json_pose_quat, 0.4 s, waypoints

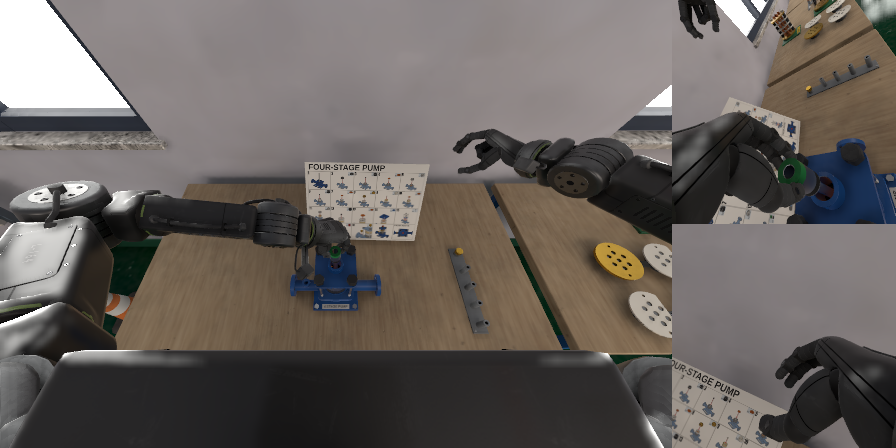R 518 -283 1243, 30 50 -82, 94 0 34, 38, tips 13 14 104, 20 65 105, 5 64 105, -8 34 55, -17 33 50. L 358 1 1104, 0 -3 -100, -50 87 -3, 20, tips 12 -22 105, 20 -54 106, 5 -54 105, -8 -36 47, -18 -35 43. Base. Head 0 57. Camera 123 -2 1589, 54 0 -84, 0 -100 0
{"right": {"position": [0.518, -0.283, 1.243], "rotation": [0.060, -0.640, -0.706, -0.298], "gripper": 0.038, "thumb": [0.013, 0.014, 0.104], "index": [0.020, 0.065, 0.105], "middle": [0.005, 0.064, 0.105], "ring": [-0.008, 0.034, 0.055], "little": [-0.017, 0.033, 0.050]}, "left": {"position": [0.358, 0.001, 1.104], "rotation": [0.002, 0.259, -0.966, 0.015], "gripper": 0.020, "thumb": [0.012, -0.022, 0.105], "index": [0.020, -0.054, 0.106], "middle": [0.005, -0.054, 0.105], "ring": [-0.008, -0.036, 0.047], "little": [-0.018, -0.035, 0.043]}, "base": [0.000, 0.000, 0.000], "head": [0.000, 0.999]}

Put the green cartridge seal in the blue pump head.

{"right": {"thumb": [0.013, 0.013, 0.104], "ring": [-0.008, 0.035, 0.055]}, "left": {"position": [0.358, 0.001, 1.096], "rotation": [0.003, 0.260, -0.966, 0.016], "gripper": 0.005, "thumb": [0.015, -0.041, 0.099], "index": [0.018, -0.043, 0.102], "middle": [0.005, -0.046, 0.101]}}
